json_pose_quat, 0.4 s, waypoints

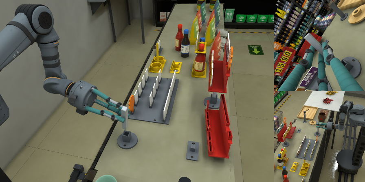R 519 284 145, 96 -16 -24, -21 -96 -21, 25. Base. Camera 761 -209 649, -28 75 -60, 95 29 -9
{"arm": {"position": [0.519, 0.284, 0.145], "rotation": [0.016, -0.773, 0.148, -0.617], "gripper": 0.025}, "base": [0.000, 0.000, 0.000]}

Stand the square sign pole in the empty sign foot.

{"arm": {"position": [0.509, 0.290, 0.140], "rotation": [0.003, -0.723, 0.026, -0.691], "gripper": 0.000}}
